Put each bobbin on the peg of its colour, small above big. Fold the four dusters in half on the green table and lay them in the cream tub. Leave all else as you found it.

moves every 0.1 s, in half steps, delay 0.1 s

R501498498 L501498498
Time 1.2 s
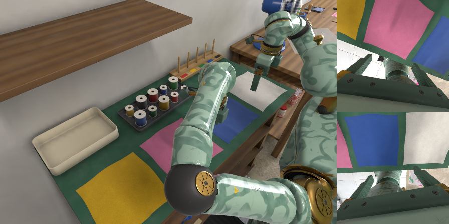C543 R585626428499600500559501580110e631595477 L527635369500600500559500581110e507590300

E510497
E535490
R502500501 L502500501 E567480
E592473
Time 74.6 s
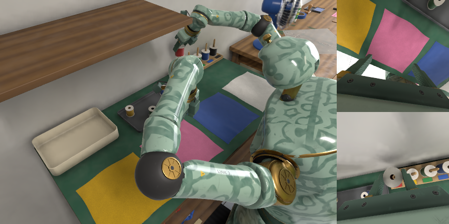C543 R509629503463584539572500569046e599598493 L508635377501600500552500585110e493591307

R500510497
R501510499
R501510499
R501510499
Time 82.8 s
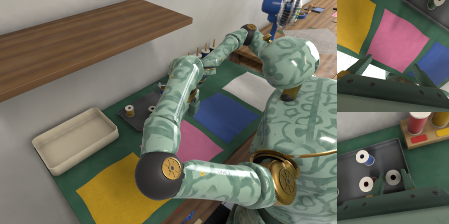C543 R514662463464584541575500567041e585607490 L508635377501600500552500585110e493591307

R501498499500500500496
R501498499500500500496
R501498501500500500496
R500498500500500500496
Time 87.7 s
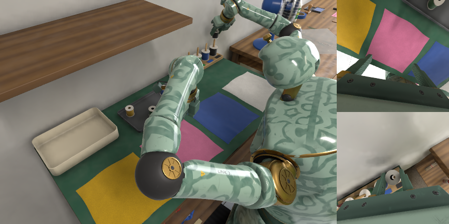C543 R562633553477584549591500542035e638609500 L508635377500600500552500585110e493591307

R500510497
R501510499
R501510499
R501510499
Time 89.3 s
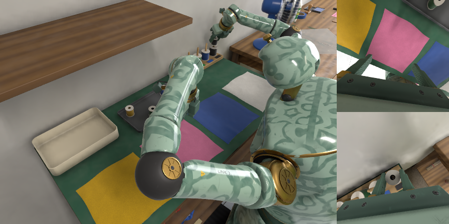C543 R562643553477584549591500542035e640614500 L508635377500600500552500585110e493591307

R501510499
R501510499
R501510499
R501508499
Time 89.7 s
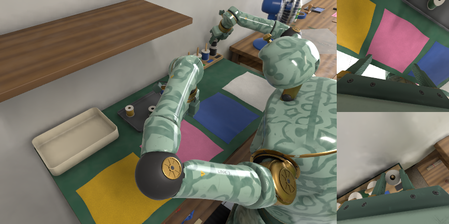C543 R562645553477584549591500542035e640615501 L508635377500600500552500585110e493591307

R501506499
hold
hold
R500500500500500500515
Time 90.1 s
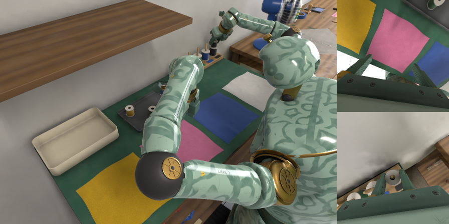C543 R562646553477584549591500542035e640615501 L508635377500600500552500585110e493591307

hold
hold
R501498499
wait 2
R502494496
R503488492
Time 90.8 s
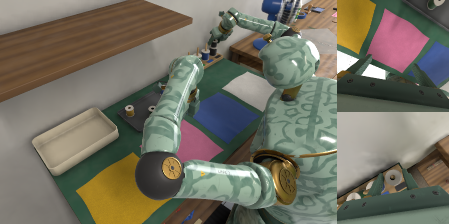C543 R562647553477584549591500542050e640615501 L508635377500600500552500585110e493591307

R506476486
R510466482
R513456474
R512450466
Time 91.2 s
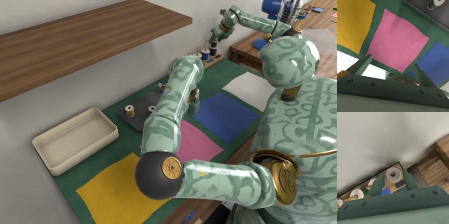C543 R563642550477584549591500542050e642614500 L508635377500600500552500585110e493591307

R501452452
R490464440500496500500
R474484431500494500500
R462500431500492500500
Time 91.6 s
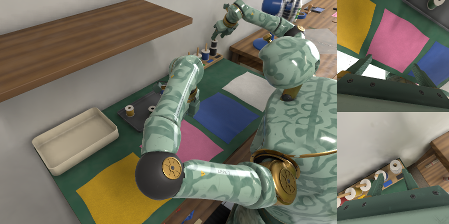C543 R564634541476584549590500543050e643612499 L508635377500600500552500585110e493591307

R457508431499490499500
R458510429499490499500e473482501
R457510428500490500500e473482501
R457508428500492500500e470482501
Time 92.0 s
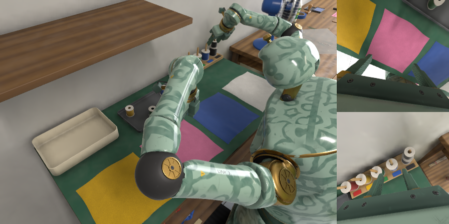C543 R555634527474584548587500549050e638609500 L508635377500600500552500585110e493591307

R458508429499492501500e465484500
R458510429497490500500
R458510429499490501500
R458508429500492500500
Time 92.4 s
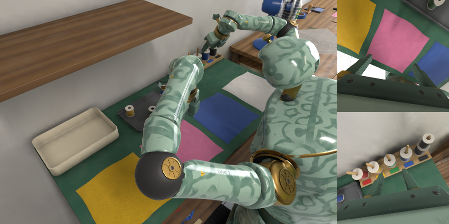C543 R546636512471584546584500554050e631606500 L508635377500600500552500585110e493591307

R458508429500492500500
R457508431500490500500
R458510429499490501500
R458510429499490501500
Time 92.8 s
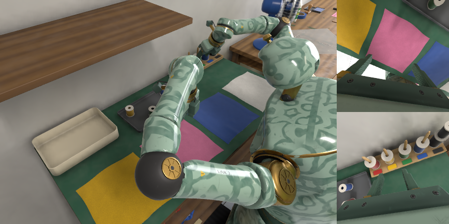C543 R537638498468584544581500559050e621602499 L508635377500600500552500585110e493591307

R458508429500490500500
R458508429500490500500
R458508429500492500500
R458510429500492500500
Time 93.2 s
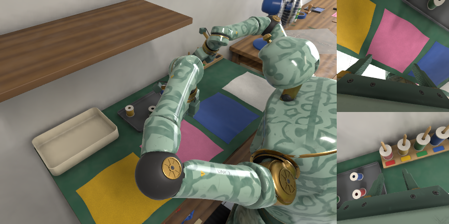C543 R528640483465584542577500564050e609599496 L508635377500600500552500585110e493591307

R457508431499490501500
R457508431499490501500
R458508429499490501500
R458510429500490500500
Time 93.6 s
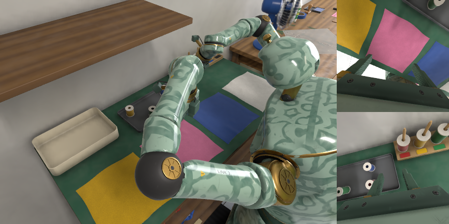C543 R519642469462584540573500569050e595598491 L508635377500600500552500585110e493591307

R458510429500490500500
R460514431500490500500
R463526441499492501500
R469542458
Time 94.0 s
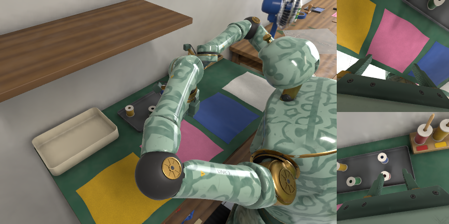C543 R510645454460584537568499574050e583597484 L508635377500600500552500585110e493591307

R476556481500498500500
R483560500500498500500
R487552510
R491540511
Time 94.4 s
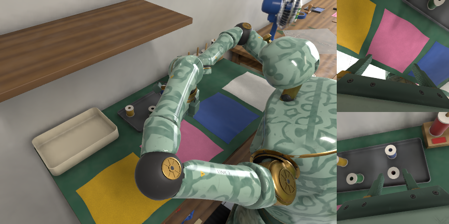C543 R504656449460584536566500575050e575602481 L508635377500600500552500585110e493591307

R494526508
R496516504
hold
R500500500
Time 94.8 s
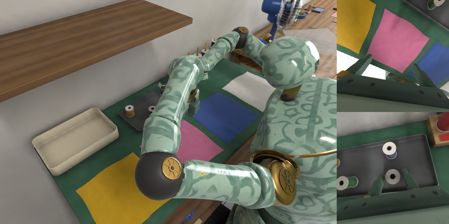C543 R502662451459584536566500575050e574607482 L508635377500600500552500585110e493591307

hold
hold
R501498501500500500496
hold
R501498501500500500496
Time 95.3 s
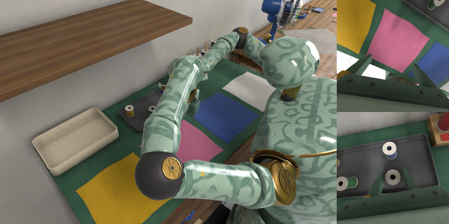C543 R502662451459584536566500575049e574607482 L508635377501600500552500585110e493591307

R500498500501500501496
R500498500501500501496
R501498499500500500496
R501498499500500500496
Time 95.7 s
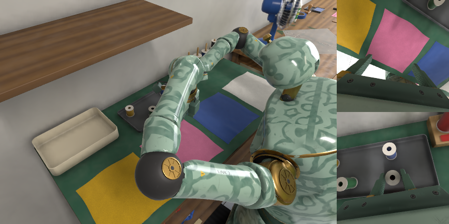C543 R502662452459584536566500575041e575607482 L508635377501600500552500585110e493591307

R501498499500500500496
R501498499500500500496
hold
hold
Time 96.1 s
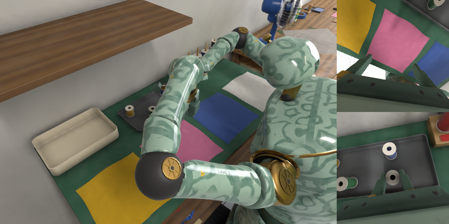C543 R502662451459584536566500575035e575607482 L508635377501600500552500585110e493591307

R500498500500500500496
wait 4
R501490499
R501480499
R503460500
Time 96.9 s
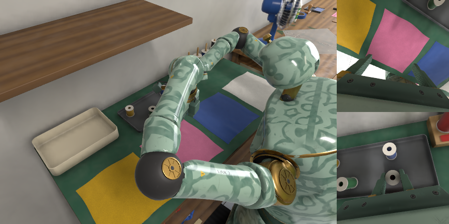C543 R502662451459584536566500575035e575606482 L508635377501600500552500585110e493591307

R501442501
R503428509e516470499
R504424518
R506434541500502500500
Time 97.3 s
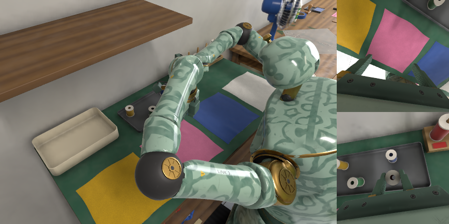C543 R502651452459584536566500575035e577601481 L508635377501600500552500585110e493591307

R508448561500504500500
R511460575500504500500
R513466578500504500500
R513468578500506500500
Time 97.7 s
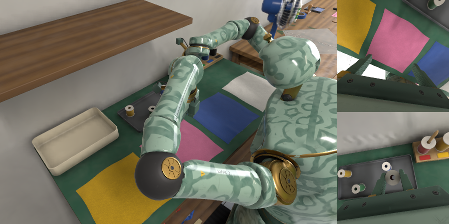C543 R504640463460584536567500574035e584597485 L508635377501600500552500585110e493591307

R512468577
R511468578501504501500
R513470581501504501500
R513478581501506499500
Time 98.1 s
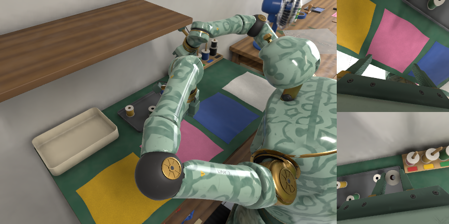C543 R506633480461584537569501572035e592596489 L508635377501600500552500585110e493591307

R513484581
R511494572501504501500
R511500564
R509504547
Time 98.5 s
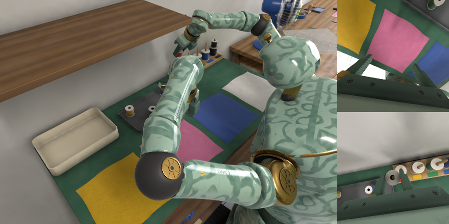C543 R509630496462584539571500570035e598597492 L508635377501600500552500585110e493591307

R505502528500502500500
R503500511
hold
hold
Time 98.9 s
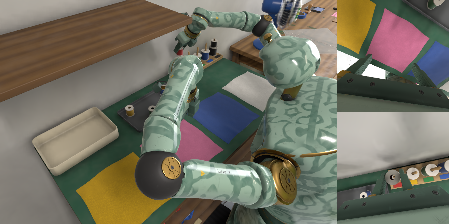C543 R510631503462584539572500569035e600598493 L508635377501600500552500585110e493591307

R501500499
R501504499
R501508499
R499510499
R499510499
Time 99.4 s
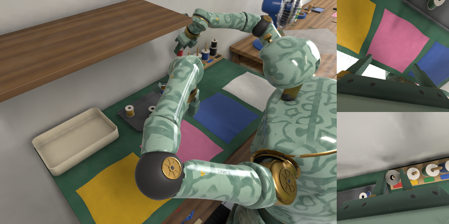C543 R510632503462584539572500569035e600599494 L508635377500600500552500585110e493591307

R500510500
R501510499
R501510499
R501510499
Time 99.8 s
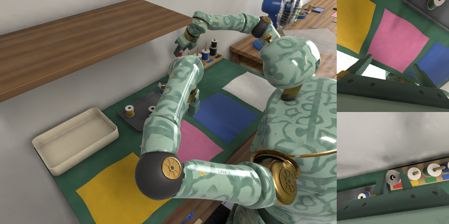C543 R509635503462584539572500569035e600600494 L508635377500600500552500585110e493591307

R501510499
R501510499
R501510499
R501510499
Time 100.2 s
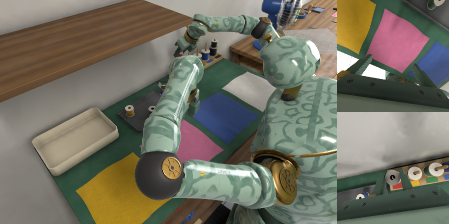C543 R509637503462584539572500569035e600601495 L508635377500600500552500585110e493591307

R501510499
R501510499
R501512499
R501512499
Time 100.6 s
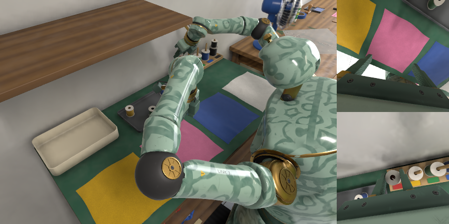C543 R509640503462584539572500569035e600602495 L508635377500600500552500585110e493591307

R503510500
R503510500
R501510499
R501510499
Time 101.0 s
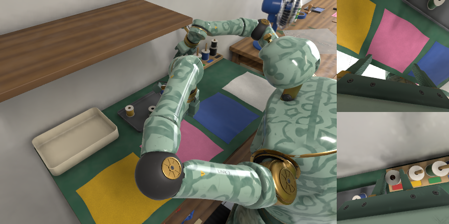C543 R509642503462584539572500569035e600603496 L508635377500600500552500585110e493591307

R501510499
R501510499
R501510499
R501508499
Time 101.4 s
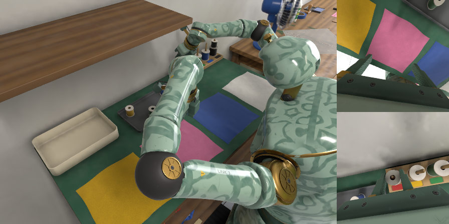C543 R509645503462584539573500569035e600605496 L508635377500600500552500585110e493591307

R501508499
hold
hold
R500500500
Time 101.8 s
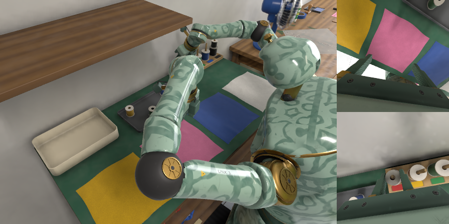C543 R509646503462584540572500569035e600605496 L508635377500600500552500585110e493590307

hold
hold
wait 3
R501500499500500500515
hold
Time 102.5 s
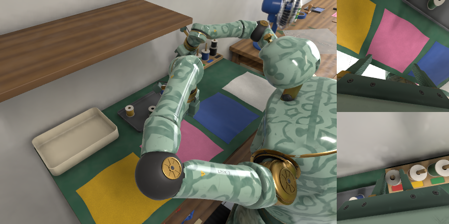C543 R509646503462584540573500569035e600605496 L508635377500600500552500585110e493591307

R503498500
hold
hold
hold
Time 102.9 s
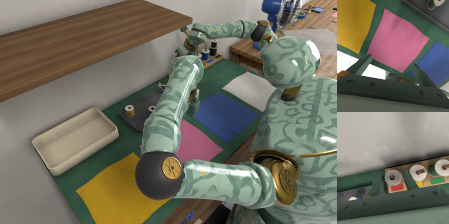C543 R509646503462584539573500569050e600605496 L508635377500600500552500585110e493591307

R502494496
R504488493
R512476489
R516466485
R519456479
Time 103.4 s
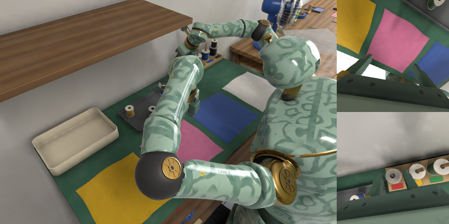C543 R510644502462584539572500569050e601604496 L508635377501600500552500585110e493591307

R521450472
R514454457500496500500
R500466439499492499500
R484486427499490499500
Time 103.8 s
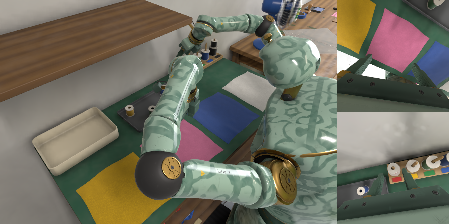C543 R514635496462584539572500570050e603599495 L508635377500600500552500585110e493591307

R471504426500490500500
R467514424500488500500
R467514424500488500500
R468514426500488500500
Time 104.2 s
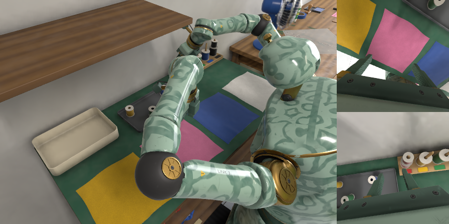C543 R509634481459584536566500575050e596596491 L508635377501600500552500585110e493591307

R467514424500488500500
R467514424500488500500
R468514426499488501500
R468514426499488501500
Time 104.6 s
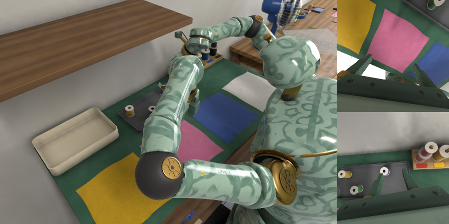C543 R502637466457584533560500580050e586596486 L508635377500600500552500585110e493590307

R467512424500488500500
R467512424500488500500
R467514424500488500500
R468514426499488501500
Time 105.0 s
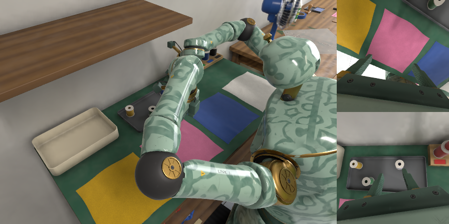C543 R495640450454584529553500585050e576596478 L508635377500600500552500585110e493590307

R468512426499488501500e453516459
R468514426500486500500
R468518428500486500500
R471530437500490503500
